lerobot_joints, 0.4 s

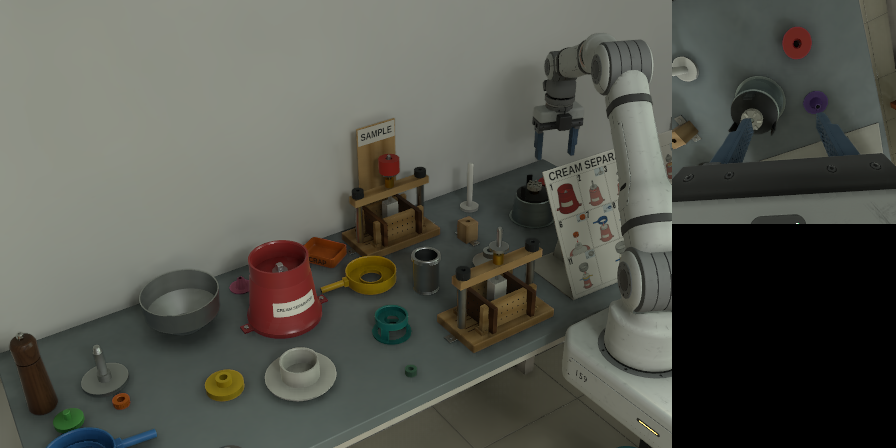R joints 118 40 75 0 65 -8, -240 -559 166, 0 0 -100, -94 35 0, 74. Torso joints 420. Base. Camera 1083 720 1065, -41 -75 -52, -86 51 -6
{"j1.pos": 118.3, "j2.pos": 39.9, "j3.pos": 75.4, "j4.pos": 0.1, "j5.pos": 65.1, "j6.pos": -7.7, "grip.pos": 68, "t1.pos": 419.7, "forward.pos": 0.0, "left.pos": 0.0, "turn_left.pos": 0.0}

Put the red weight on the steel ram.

{"j1.pos": 119.5, "j2.pos": 56.2, "j3.pos": 55.1, "j4.pos": 0.0, "j5.pos": 68.6, "j6.pos": -8.9, "grip.pos": 68, "t1.pos": 419.7, "forward.pos": 0.0, "left.pos": 0.0, "turn_left.pos": 0.0}
